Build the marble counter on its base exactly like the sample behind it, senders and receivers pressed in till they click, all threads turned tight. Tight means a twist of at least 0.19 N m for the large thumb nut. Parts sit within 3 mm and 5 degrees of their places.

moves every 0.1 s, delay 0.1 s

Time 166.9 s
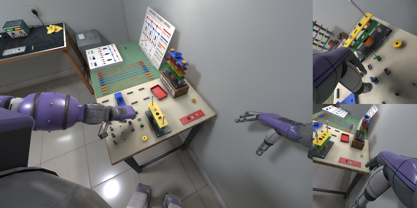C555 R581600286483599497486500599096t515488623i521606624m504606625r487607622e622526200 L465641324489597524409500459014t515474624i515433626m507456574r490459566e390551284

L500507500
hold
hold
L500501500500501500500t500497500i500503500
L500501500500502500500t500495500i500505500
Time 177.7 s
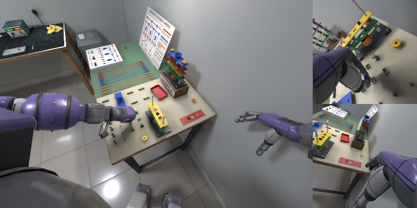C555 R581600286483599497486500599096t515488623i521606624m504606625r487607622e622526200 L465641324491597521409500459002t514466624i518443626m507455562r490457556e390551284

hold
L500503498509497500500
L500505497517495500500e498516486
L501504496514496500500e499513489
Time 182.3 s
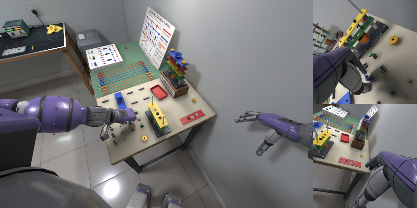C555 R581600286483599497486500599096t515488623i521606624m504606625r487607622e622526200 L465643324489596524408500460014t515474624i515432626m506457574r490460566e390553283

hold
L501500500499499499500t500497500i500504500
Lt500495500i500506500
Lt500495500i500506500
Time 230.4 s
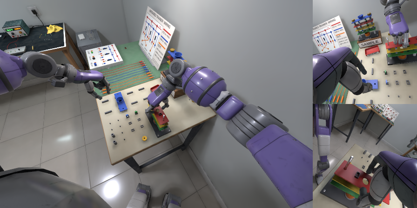C555 R502621326501600495409499458026t516519607i517574608m506545564r490542556e561569280 L444599335514598489433501425014t515474624i515432626m506457574r490460566e378526268

Ri499504500m500499504r500499504
Rt500498500m500500506r500499505
Rt500499500m500500506r500498506
Rm500500506r500499505
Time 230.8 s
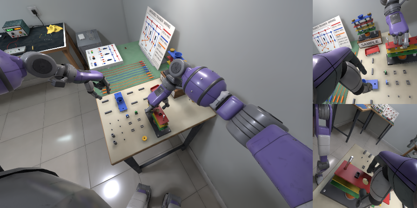C555 R503621326501600495409499458030t516516607i516578608m506544568r490541561e561569280 L444599335514598489433501425014t515474624i515432626m506457574r490460566e378526268

R500498500r500500504 L501501500
R500488500500501500500m500499503 L505509500502503503500
R503476499500504500500e514493501 L511519499505507506500
R514468494500512499500m500500501r500500501e532495493 L515527499507510507500
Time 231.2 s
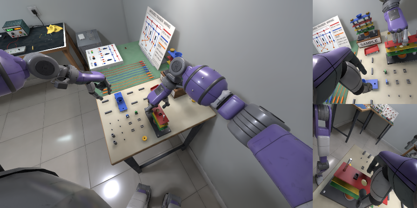C555 R503618326501600495409499459030t516516607i516578608m506543574r490541565e562569280 L445602335511599490431500427014t515474624i515432626m506457574r490460566e379527269

R527465488499521499500e547499483 L518531498509512508500
R535469483498526500500e553502474 L518532498510512509500
R537475481497528500500 L518532497510512509500
R539483481497528500500 L517534498510512508500
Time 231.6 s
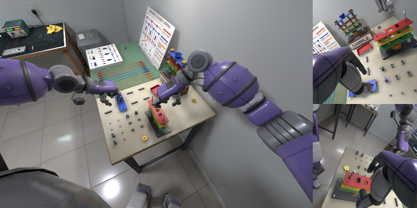C555 R515604319500600494400500494030t516516607i516578608m506544574r490540566e584568270 L452616335497600504419500441014t515474624i515432626m506457574r490460566e382534278

R540488481497528501500 L517535498511512507500
R542494480497528501500 L517538498511511506500
R544498479498528501500 L516540498510511506500
R544501479498528500500 L510537498507508504500
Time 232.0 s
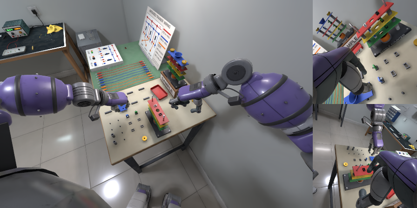C555 R533600310496600492406499534030t516516607i516578608m506544574r490540566e601568252 L459632334490598519410500456014t515474624i515432626m506457574r490460566e388544284

R544503479497528501500 L505531499504504502500
R545503478497529501500 L501524500
R544503478498528501500 L500517500
R545502478499528501500 L500509500501500500500
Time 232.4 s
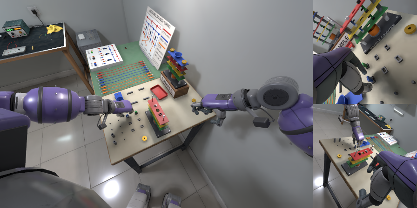C555 R548601302492599491424500565030t516516607i516578608m506544574r490540566e611564235 L460642334489597523409500459014t515474624i515432626m506457574r490460566e390550285

R545501478499528502500
R545499478498529502500
R543498479498527502500
R538497481499524501500
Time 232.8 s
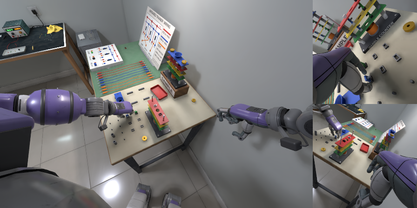C555 R568601292485599494460500592030t516516607i516578608m506544574r490540566e621545208 L460643334489597524409500459014t515474624i515432626m506457574r490460566e391552285

R534496483499521501500
R525496488500516501500
R517497491500512501500
R509499495
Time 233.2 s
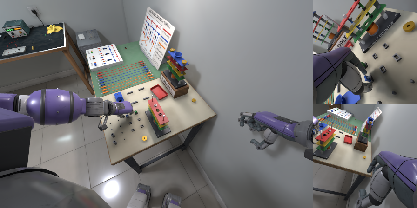C555 R579599286483598498484500599030t516516607i516578608m506544574r490540566e622527200 L460643334489597524409500459014t515474624i515432626m506457574r490460566e391552285

hold
hold
hold
L500500501t500497500i500505499
L500500501500501500500t500495500i501507499
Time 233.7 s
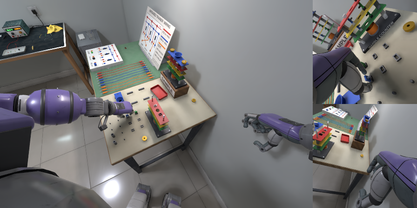C555 R580599286483598498486500599030t516516607i516578608m506544574r490540566e621526199 L460643334489597524409500459014t515474624i515432626m506457574r490460566e391552285

L500500501
L500500501500500500500t500496500i501505500
L500500500500499500500t500496500
Lt500496500i500504500
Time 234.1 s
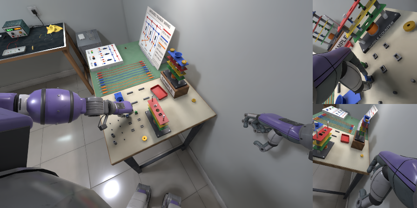C555 R580599286483598498485500599030t516516607i516578608m506544574r490540566e621526199 L460643334489597524409500459005t515468624i516440625m506457574r490460566e391552285

Lt500496500i500505500
Lt500495498i500505498r500500499
Lt501489496i502511496m501500497r500500497
Lt502483494i503516493
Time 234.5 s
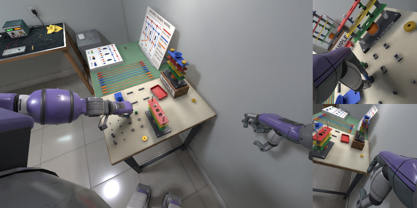C555 R580599286483598498485500599030t516516607i516578608m506544574r490540566e621526199 L460643334489597524409500459003t515467624i516442625m506457574r490460565e391552285

L500498500i503515494m500500497r500500497
L501487500i503516494m500500497r500500497
L503474499i502515494m500500497
L513462495m500500497r500500497
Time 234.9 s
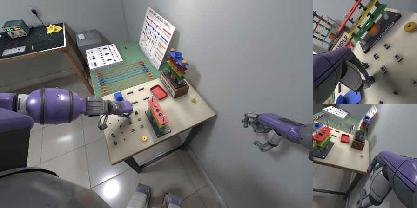C555 R580599286483598498485500599030t516516607i516578608m506544574r490540566e621526199 L461640334489597524409500459001t515466624i517442625m506456570r490460561e390549285

L524457490
L532453488m500500497r500499497
L534455488e504492510
L535454487
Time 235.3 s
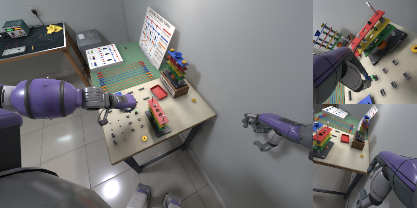C555 R580599286483598498485500599030t516516607i516578608m506544574r490540566e621526199 L469625331489597524409500459002t515466624i516443625m506456567r490459559e389545285

L536456488m500500497r500499498
R500500500 L541468497
L547480507
L545495514t502483494m500499499r500499500
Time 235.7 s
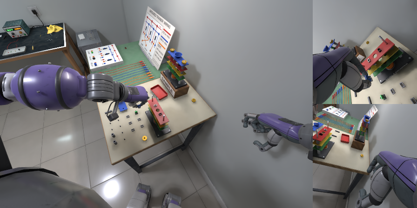C555 R580599286483598498485500599030t516516607i516578608m506544574r490540566e622526200 L484608327489597524409500459002t515466624i516443625m507456564r490458556e395545293

L537505516
L523512511
L510514505
L502510501
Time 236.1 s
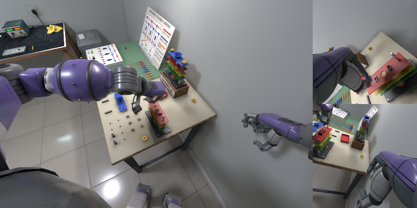C555 R580599286483598498485500599030t516516607i516578608m506544574r490540566e621526199 L500609332489597523409500459002t515466624i516442625m507455563r490457556e408553303

L500504500
hold
hold
L500501500500498499500
L500503500500497498500
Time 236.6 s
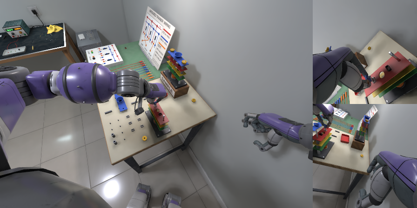C555 R580599286483598498485500599030t516516607i516578608m506544574r490540566e621526199 L500611332489597524409500459002t515466624i516442625m507455563r490457556e409554303

L500505500500497499500
L500505500e501500501
L500505499500499499500
L500504498
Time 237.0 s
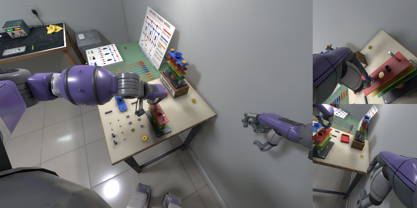C555 R580599286483598498485500599030t516516607i516578608m506544574r490540566e621526199 L500612332490597523410501456002t515466624i516442625m507455563r490457556e409555302

L499505497500499498500
L500505496
L500505497500499499500
L500504497500500500500t505485495i503516494
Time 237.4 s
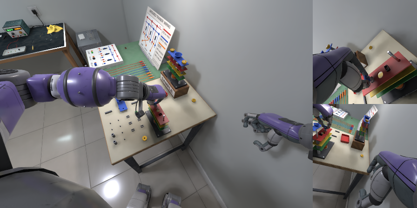C555 R580599286483598498485500599030t516516607i516578608m506544574r490540566e622526199 L500613332492597524411504454001t513465623i516442625m507455563r490457556e408555302

hold
hold
L499504497500499498500t507477491i504524489m500500501
L499504496501498496500t508470487i506530485
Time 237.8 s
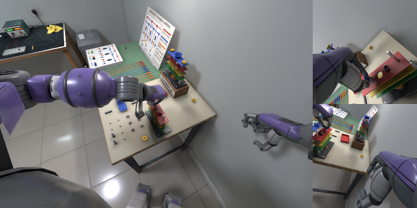C555 R580599286483598498485500599030t516516607i516578608m506544574r490540566e622526199 L500613332492597525411504454001t513465623i516442625m507455563r490457556e408556301

L498505496502498495500t508470486i506531484
L498505496502498496500m500500499
L499505497501499497500
hold
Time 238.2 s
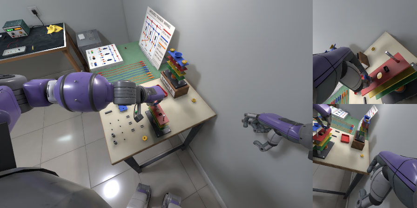C555 R580599286483598498485500599030t516516607i516578608m506544574r490540566e622526199 L500613331497596527413511452000t513464623i516442625m507455563r490457556e406557299

hold
L500505499499500501500
L500507500499499502500
L500508500
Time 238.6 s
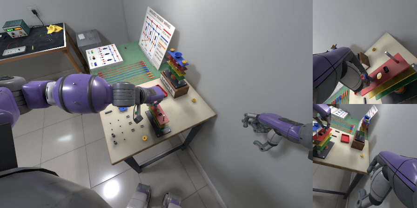C555 R580599286483598498485500599030t516516607i516578608m506544574r490540566e622526199 L500613331498596528413512452000t513464623i516442625m507455562r490457556e406557299

L500508499498499502500
hold
hold
Lt509471487
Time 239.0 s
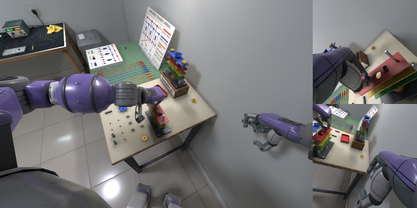C555 R580599286483598498485500599030t516516607i516578608m506544574r490540566e621526199 L500615331496596527414510451000t513464623i516442625m507455562r490457556e407558299

hold
L500504499
L500503500498502502500
L500501502498503503500
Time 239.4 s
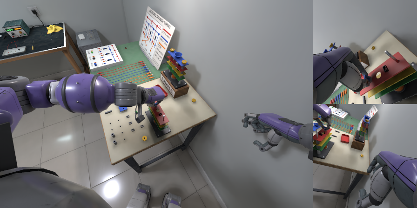C555 R580599286483598498485500599030t516516607i516578608m506544574r490540566e622526199 L500614332496596527414510451000t513464623i516442625m507455562r490457556e407557299

L500501503498503503500
L500501503498502503500
L500501501498502503500
L500500501499503502500
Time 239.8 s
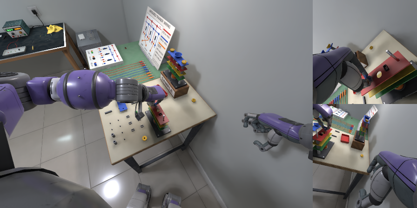C555 R580599286483598498485500599030t516516607i516578608m506544574r490540566e621526199 L500614332493597524411505454001t515465624i516442625m507455562r490457556e408556301

L500500500
hold
hold
Lt503484494i503516493
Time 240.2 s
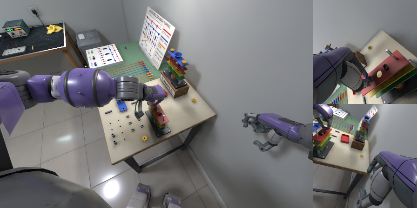C555 R580599286483598498485500599030t516516607i516578608m506544574r490540566e621526199 L500614332492597524410503456001t516465624i516442625m507455562r490457556e408555301

L500501500499499501500t499500500i500501500
Lt500501500i500499500
L500500501500500500500t501501500i500499500
Lt501501500i500498500
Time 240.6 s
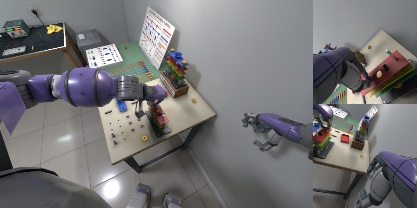C555 R580599286483598498485500599030t516516607i516578608m506544574r490540566e621526199 L500614332491597523411502455004t515467624i516440625m507455562r490457556e408555302

L500498500t501502500i500498500
L500487500t500507500i499492500m500501504r500501504
L497474501i499494500r500502506
L487463504497501499500t499504500m500501508r500502507
